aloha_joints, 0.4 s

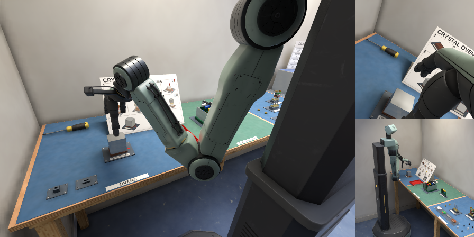R joints -59 5 143 -37 -110 36, 383 296 182, 15 12 -98, 99 0 15, 115, tips 19 -13 147, 31 126 149, 8 126 150, -14 49 80. Torso joints 657. Base. Camera -196 345 483, 77 -43 -46, -46 -89 6
[-1.038, 0.091, 2.488, -0.654, -1.925, 0.632, 1.00, 0.019, -0.013, 0.147, 0.031, 0.126, 0.149, 0.008, 0.126, 0.150, -0.014, 0.049, 0.080, 0.657, 0.000, 0.000, 0.000]

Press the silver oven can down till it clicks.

[-1.035, 0.064, 2.501, -0.639, -1.898, 0.644, 1.00, 0.019, -0.013, 0.148, 0.031, 0.126, 0.149, 0.008, 0.126, 0.150, -0.014, 0.049, 0.079, 0.657, 0.000, 0.000, 0.000]
